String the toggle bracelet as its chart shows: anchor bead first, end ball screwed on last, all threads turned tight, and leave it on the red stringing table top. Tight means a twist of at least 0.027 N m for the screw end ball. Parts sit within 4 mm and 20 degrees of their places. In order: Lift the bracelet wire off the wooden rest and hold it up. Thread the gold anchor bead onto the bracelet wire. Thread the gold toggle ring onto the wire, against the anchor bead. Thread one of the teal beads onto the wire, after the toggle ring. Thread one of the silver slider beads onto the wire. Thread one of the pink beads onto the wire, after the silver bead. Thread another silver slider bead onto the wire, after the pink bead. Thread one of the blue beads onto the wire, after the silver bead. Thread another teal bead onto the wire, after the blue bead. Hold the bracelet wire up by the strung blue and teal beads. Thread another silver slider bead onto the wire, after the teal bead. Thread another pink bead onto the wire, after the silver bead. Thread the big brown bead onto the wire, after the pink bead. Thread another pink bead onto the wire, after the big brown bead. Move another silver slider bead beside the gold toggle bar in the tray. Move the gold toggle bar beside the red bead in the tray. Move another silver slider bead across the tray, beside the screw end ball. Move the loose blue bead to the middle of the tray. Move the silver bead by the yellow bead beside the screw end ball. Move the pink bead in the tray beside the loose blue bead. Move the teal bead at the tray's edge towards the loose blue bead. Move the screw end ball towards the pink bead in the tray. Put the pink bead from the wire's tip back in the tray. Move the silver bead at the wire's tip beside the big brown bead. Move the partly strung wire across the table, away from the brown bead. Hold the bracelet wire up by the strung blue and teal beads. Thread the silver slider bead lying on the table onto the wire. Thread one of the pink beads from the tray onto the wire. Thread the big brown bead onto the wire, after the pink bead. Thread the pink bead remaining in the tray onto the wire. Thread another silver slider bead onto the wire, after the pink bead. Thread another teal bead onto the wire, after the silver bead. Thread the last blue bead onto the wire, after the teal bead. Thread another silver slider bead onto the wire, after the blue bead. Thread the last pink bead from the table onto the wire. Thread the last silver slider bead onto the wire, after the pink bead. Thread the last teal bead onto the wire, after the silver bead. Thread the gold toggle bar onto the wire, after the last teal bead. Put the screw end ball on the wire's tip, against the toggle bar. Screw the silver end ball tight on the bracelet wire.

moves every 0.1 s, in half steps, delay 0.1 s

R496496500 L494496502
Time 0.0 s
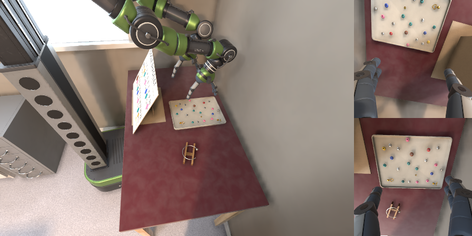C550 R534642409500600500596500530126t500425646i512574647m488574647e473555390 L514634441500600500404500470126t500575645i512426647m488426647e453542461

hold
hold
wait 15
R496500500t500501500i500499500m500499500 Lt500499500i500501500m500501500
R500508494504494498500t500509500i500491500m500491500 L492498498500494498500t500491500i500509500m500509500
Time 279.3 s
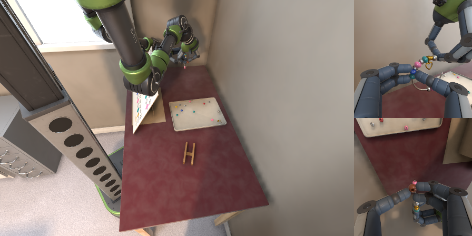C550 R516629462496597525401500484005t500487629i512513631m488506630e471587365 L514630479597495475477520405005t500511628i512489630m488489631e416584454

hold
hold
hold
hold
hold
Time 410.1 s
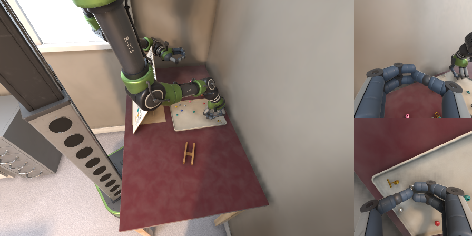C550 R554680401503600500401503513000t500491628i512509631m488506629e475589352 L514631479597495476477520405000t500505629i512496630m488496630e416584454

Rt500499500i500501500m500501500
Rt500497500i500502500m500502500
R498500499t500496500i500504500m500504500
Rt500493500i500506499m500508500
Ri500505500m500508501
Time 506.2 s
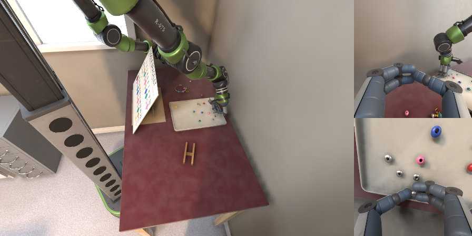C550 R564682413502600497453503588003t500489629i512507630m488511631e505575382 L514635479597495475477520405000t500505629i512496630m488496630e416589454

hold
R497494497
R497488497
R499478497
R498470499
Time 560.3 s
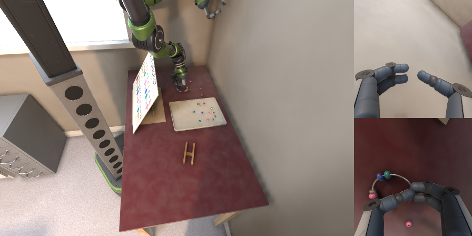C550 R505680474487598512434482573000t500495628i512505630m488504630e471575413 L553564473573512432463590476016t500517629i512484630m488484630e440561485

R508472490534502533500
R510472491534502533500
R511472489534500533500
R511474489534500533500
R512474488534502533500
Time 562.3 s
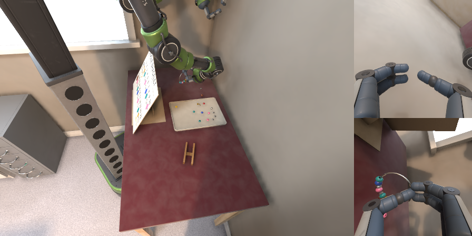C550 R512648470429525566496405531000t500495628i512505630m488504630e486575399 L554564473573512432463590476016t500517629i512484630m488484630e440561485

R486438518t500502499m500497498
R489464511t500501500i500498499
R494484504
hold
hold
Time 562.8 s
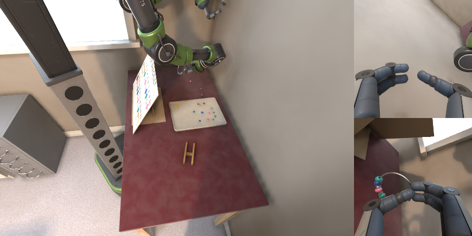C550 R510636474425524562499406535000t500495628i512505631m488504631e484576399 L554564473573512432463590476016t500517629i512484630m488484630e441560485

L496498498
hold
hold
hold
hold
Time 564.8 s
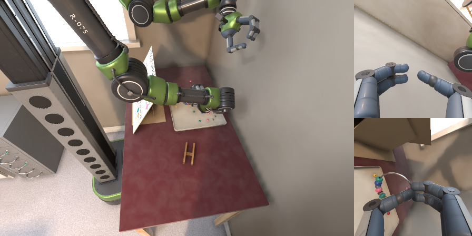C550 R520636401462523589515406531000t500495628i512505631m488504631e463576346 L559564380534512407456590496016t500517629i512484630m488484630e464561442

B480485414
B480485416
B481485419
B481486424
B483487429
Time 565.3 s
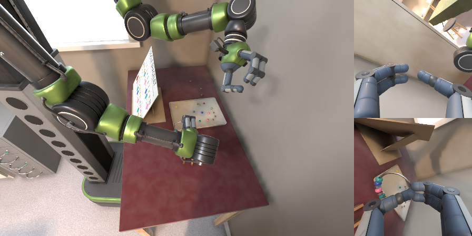C550 R510635359487523596523406526000t500495628i512505631m488504631e438576319 L542564328507512401457590508016t500517629i512484630m488484630e467561411

B484489435
B486490442
B488491451
B491492459
B493494468
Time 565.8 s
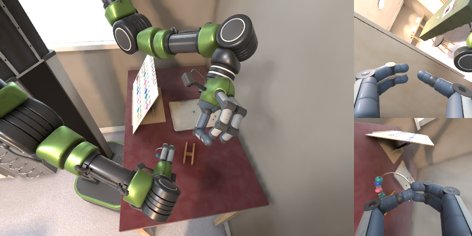C550 R491635324512523597529406519000t500495628i512505631m488504631e415576305 L515564287483512402460590519016t500517629i512484630m488484630e464561388

B495496478
B497498488
hold
hold
hold
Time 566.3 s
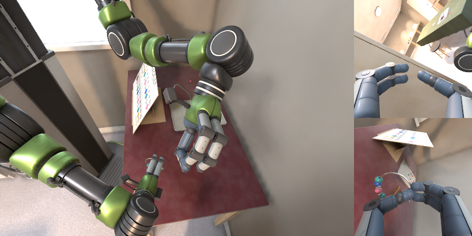C550 R485635315519523595530406517000t500495628i512505631m488504631e407576302 L506564276476512404462590521016t500517629i512484630m488484630e462560381

hold
hold
hold
R498502501 L497502503
R498516501e506516498 L498516504e503514497
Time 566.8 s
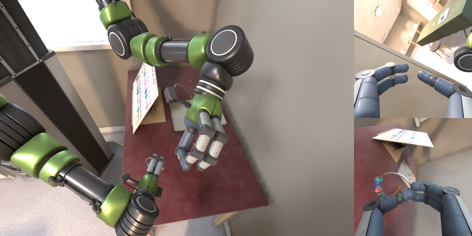C550 R485635315518523595530406517000t500495628i512505631m488504631e407576302 L506564276476512404461590521016t500517629i512484630m488484630e462561381

R500534503e506534498 L500536503e503532497
R500554503e506550498 L500554503e502550499
R500566503e507556497 L500566503e502558499
R498568501e507558497 L498566501e502560499
R498562501e504560499 L497562503e502560499
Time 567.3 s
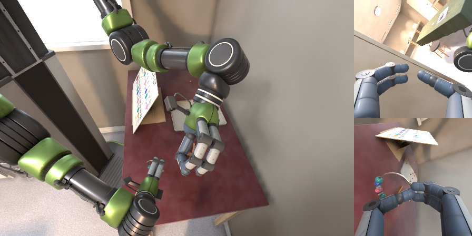C550 R485642315518523595530406517000t500495628i512505631m488504631e408582302 L506571277476512404461590521016t500517629i512484630m488484630e462567381

R497546503e500560500 L497546503e503556497
R497528503e498542501 L497528503
hold
hold
hold
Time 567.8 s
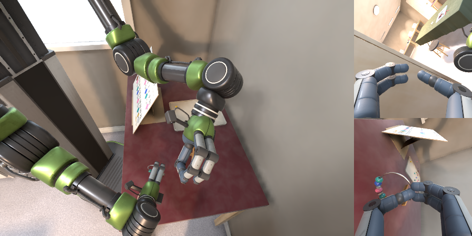C550 R485651315518523595530406517000t500495628i512505631m488504631e407592302 L506580276476512404461590521016t500517629i512484630m488484630e462576381

hold
hold
R501500502501500504500
R504504502505502509500
R510510502509502521500
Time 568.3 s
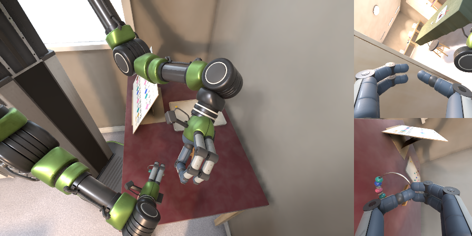C550 R485652315518523595530406517000t500495628i512505631m488504631e407592302 L506580276476512404461590521016t500517629i512484630m488484630e462576381

R514520504511502530500
R514536517504500530500
R509552534492496525500
R502556547476494514500
R498552552464492506500
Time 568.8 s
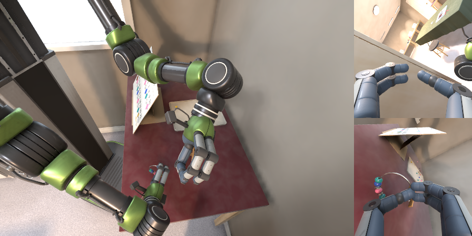C550 R487656317515522596545411513000t500495628i512505631m488504631e417588298 L506580276476512404461590521016t500517629i512484630m488484630e462576381

R496540549457492504500
R495530542454492501500
R498520535453492502500
R497516531454492501500t500503499i500497498m500496498
R496516527453492502500
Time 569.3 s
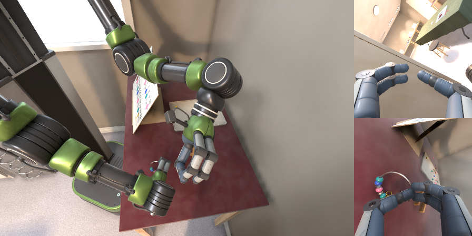C550 R487665325509547588546420538000t500495628i512505631m488504631e414590306 L506580277476512404461590521016t500517629i512484630m488484630e462576381

R494518525454490501500
R494518525454490501500
R496518524456490499500
R493518523455490498500
R495520522455492498500
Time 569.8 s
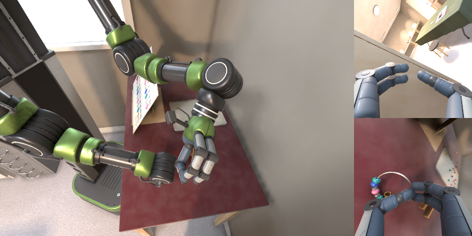C550 R486669330504571570544435563000t500495628i512505631m488504631e410592312 L506580276476512404461590521016t500517629i512484630m488484630e462576381

R493520521455492498500
R495522519455492498500
R494524518455492498500
R493524516453492496500
R493526513453492496500
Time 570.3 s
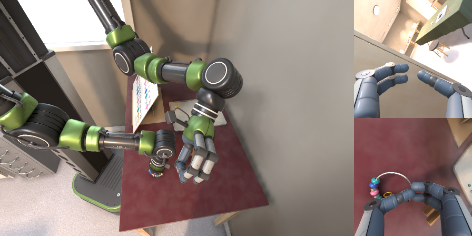C550 R485674333501588547539457581000t500495628i512505631m488504631e408593318 L506580277476512404461590521016t500517629i512484630m488484630e462576381

R493526513453492496500
R493526511453492496500
R493526511455492495500
R495522507462494494500
R495516507471494495500
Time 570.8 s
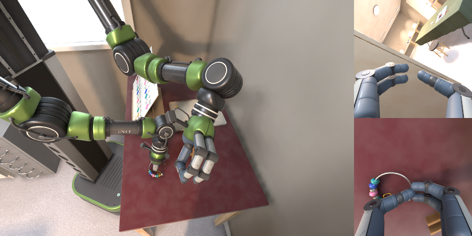C550 R484679334502598518534483592000t500495628i512505631m488504631e410592323 L506580277476512404461590521016t500517629i512484630m488484630e462576381

hold
hold
hold
hold
hold
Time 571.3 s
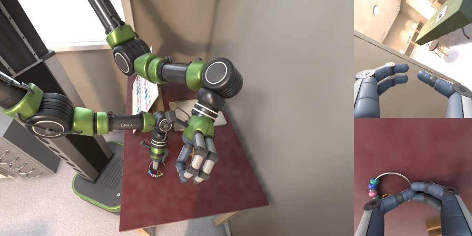C550 R484682335503600505531494595000t500495628i512505631m488504631e411591326 L506580277476512404461590521016t500517629i512484630m488484630e462576381

Rt500500499i500498498m500498498
Rt500495500i500503499m500504499
Rt500490501i500509500m500510500
Rt500488501i500511500m500512500
Rt500492501
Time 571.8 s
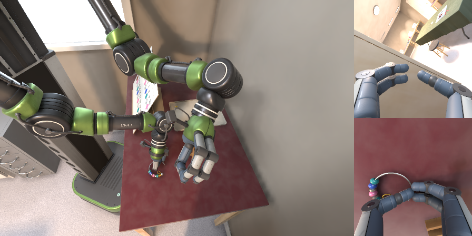C550 R484682335503600505531494595000t500491628i512507630m488507630e411591326 L506580277476512404461590521016t500517629i512484630m488484630e462576381

hold
hold
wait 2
R497494500
R497486500
R497476500
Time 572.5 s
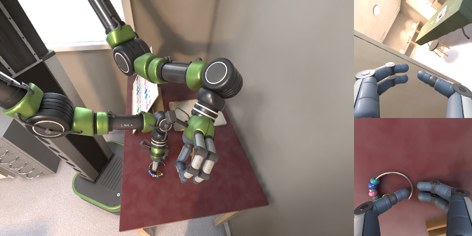C550 R484682335503600505531494595016t500483629i512516630m488516630e411591326 L506580277476512404461590521016t500517629i512484630m488484630e462576381

R497472500501508494500t500496500i500504500m500503500
R497476500505522483500
R493484498510540471500i500503500m500503500
R492490496514552463500
R491492495517562461500
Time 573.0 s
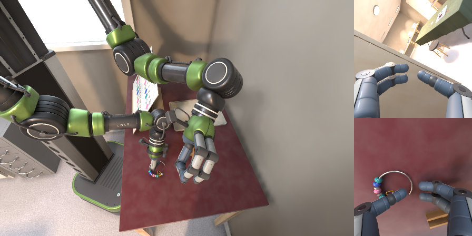C550 R484678335508600506536492593021t500480629i512519630m488518631e406593324 L506580277476512404461590521016t500517629i512484630m488484630e462576381

R489492493519566459500
R489492493519568459500
R487494493518570462500
R487494493518570465500
R485496491519572467500
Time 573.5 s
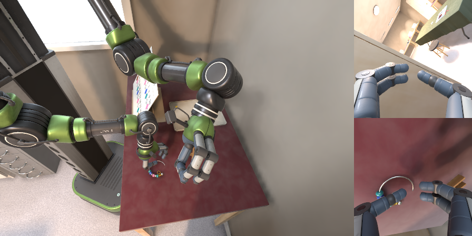C550 R483676333539592507567467566023t500480629i512520630m488519631e392597320 L506580277476512404461590521016t500517629i512484630m488484630e462576381

R487496490521572468500
R487496490520574471500
R487496490522574472500
R487496490523574474500
R486496488522574477500
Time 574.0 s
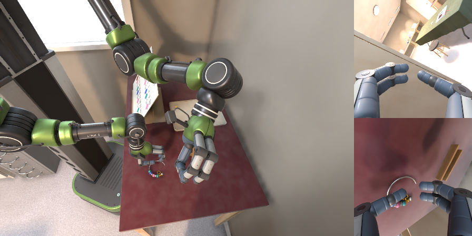C550 R481675331557582494580445524023t500480629i512520630m488519631e383598318 L506580277476512404461590521016t500517629i512484630m488484630e462576381

R486496488524574478500
R487496487523576481500
R487498487525576483500
R488498489526576484500
R488498489527576486500
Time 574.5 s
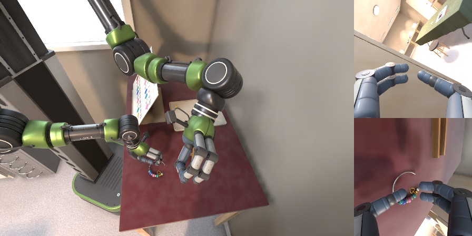C550 R479675328561575476572434477023t500480629i512520630m488519631e377598316 L506580277476512404461590521016t500517629i512484630m488484630e462576381

R490498488528576487500
R490498488528576490500
R490498488529574492500
R490498488531574493500
R490498488532574495500
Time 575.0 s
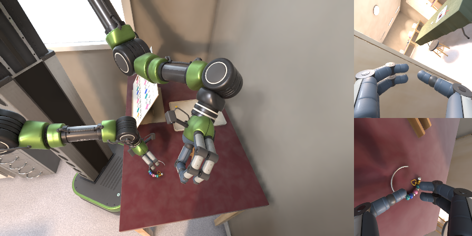C550 R477674325551577461544438435023t500480629i512520630m488519631e376598316 L506580277476512404461590521016t500517629i512484630m488484630e462576381

R491498489532574495500
R493498488533574497500
R493498488534574498500
R493498488536572500500
R494498489537572501500
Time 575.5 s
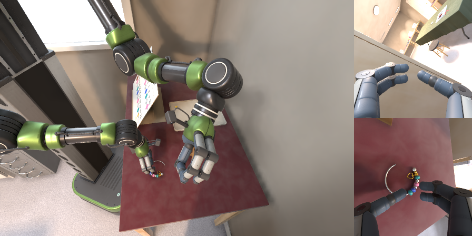C550 R476675323533584458503454411023t500480629i512520630m488519631e376598316 L506580277476512404461590521016t500517629i512484630m488484630e462576381

R494500489538572503500
R495500491539570504500
R497500490541570503500
R495500491542568505500
R498502491542568505500
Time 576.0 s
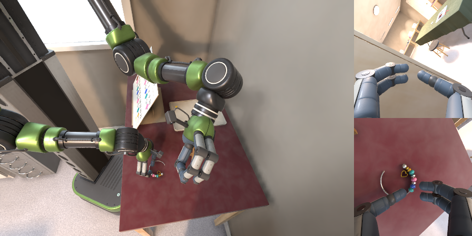C550 R474675321513594470461477411023t500480629i512520630m488519631e376598316 L506580277476512404461590521016t500517629i512484630m488484630e462576381

R497502493543568506500
R498502494541562506500
R499502496535550505500
R499502498525534503500
R499500498514520502500
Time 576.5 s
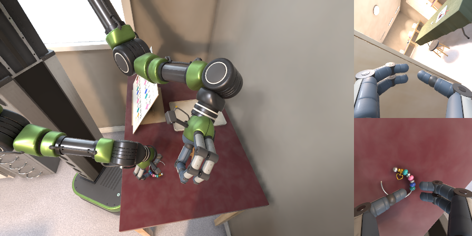C550 R474676320501600494427497432023t500480629i512520630m488519631e376598316 L506580276476512404461590521016t500517629i512484630m488484630e462576381

R498500501
hold
hold
hold
R499514506497506505500
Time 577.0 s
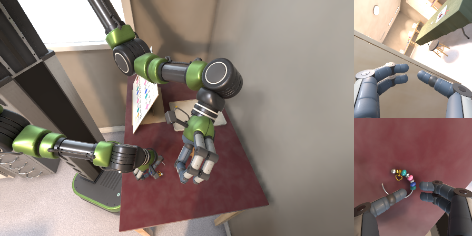C550 R474676320500600500421500438023t500480629i512520630m488519631e376598316 L506580276476512404461590521016t500517629i512484630m488484630e462576381

R499526508493512508500
R499534508493512508500
R498534507495508507500
R498526504
R497520503498502501500
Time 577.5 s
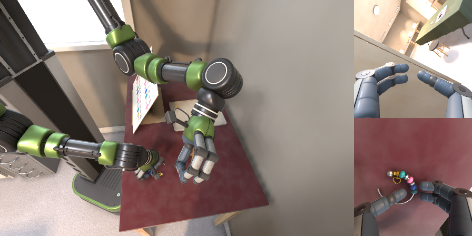C550 R474681321496600497418495443023t500480629i512520630m488519631e379598316 L506580276476512404461590521016t500517629i512484630m488484630e462576381

hold
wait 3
Rt500499501
R498502501
Rt500504501i500495500m500495500
hold
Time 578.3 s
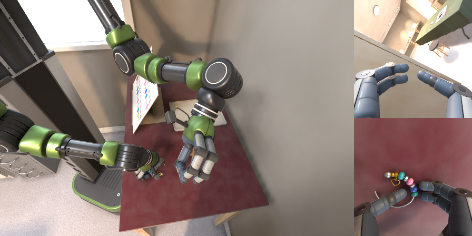C550 R474683321496600497418495443022t500480629i512519630m488519631e380598316 L506580277476512404461590521016t500517629i512484630m488484630e462576381

Rt500504500i500495500m500495500
Rt500505500i500495500m500495500
Rt500505500i500495500m500495500
Ri500495500m500495500
Ri500499500m500495500
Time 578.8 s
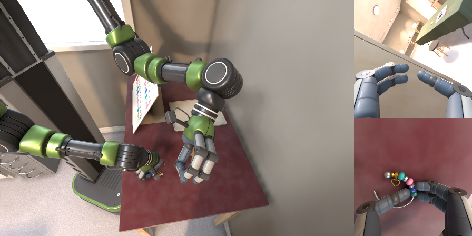C550 R474683321496600497418495443008t500487629i512512631m488512631e380598316 L506580277476512404461590521016t500517629i512484630m488484630e462576381

Rt500501499i500499499m500499499
Rt500503498i500497498m500498498
Rt500505496i500495497m500497497
Rt500505497
hold
